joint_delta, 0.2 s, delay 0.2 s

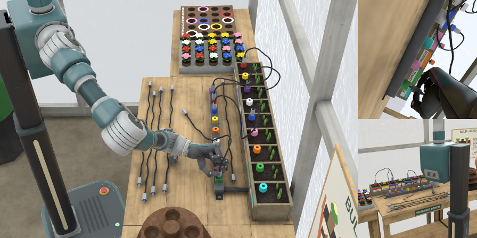R joints 40 70 -93 99 -26 -84 53, 444 -517 74, 10 -97 -21, 99 9 4, 2, tips 18 33 107, 19 57 109, 7 45 62, -10 43 56, -22 42 51. Torso joints 763. Base. Camera -40 -1353 1192, 28 69 -67, 92 -40 -3

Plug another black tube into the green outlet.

R496494500489499505506498t501516488i504480487m500499501r500500500l500500500 B500500500
